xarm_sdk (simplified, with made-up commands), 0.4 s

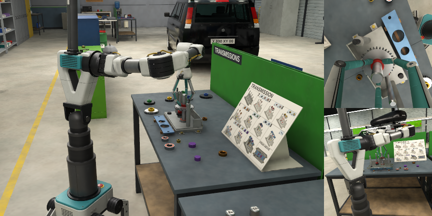R 273 -520 125, 0 0 -100, 32 95 0, 30, tips 0 -22 198, 16 9 198, -20 13 198. Base. Camera -1268 -1204 665, 84 44 -32, 47 -88 0
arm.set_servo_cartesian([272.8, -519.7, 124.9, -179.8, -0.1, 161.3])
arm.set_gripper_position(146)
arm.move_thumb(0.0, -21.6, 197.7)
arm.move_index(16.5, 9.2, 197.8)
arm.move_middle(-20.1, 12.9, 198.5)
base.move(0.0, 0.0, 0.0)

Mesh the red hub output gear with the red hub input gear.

arm.set_servo_cartesian([272.0, -518.3, 68.0, -180.1, -0.1, 162.1])
arm.set_gripper_position(73)
arm.move_thumb(-1.0, 9.3, 186.5)
arm.move_index(-18.5, -7.8, 180.8)
arm.move_middle(24.2, -15.9, 173.5)
